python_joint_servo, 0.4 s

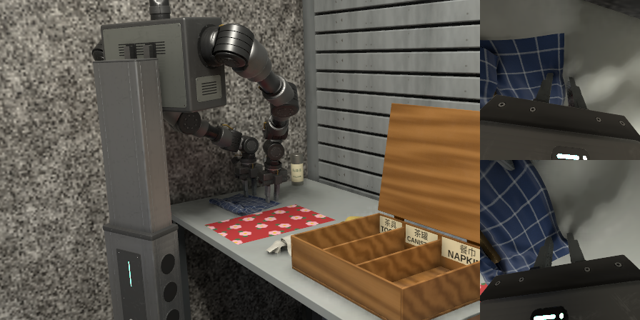R joints 61 -1 -111 42 -48 -4 72, 551 -53 18, 6 13 -99, 90 -43 0, 28. L joints 39 -11 -17 30 -8 -70 92, 586 77 16, 0 0 -100, 90 -43 0, 28. Torso joints 944. Base. Camera -1256 -1229 639, 79 58 -21, 58 -81 -6
right.servo_j([1.060, -0.023, -1.932, 0.737, -0.831, -0.067, 1.255])
right.gripper.move(0.028)
left.servo_j([0.678, -0.193, -0.303, 0.522, -0.135, -1.217, 1.612])
left.gripper.move(0.028)
torso.move(0.944)
base.move(0.000, 0.000, 0.000)

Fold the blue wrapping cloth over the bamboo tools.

right.servo_j([1.045, -0.044, -1.941, 0.683, -0.821, -0.044, 1.235])
left.servo_j([0.718, -0.206, -0.298, 0.411, -0.119, -1.150, 1.597])
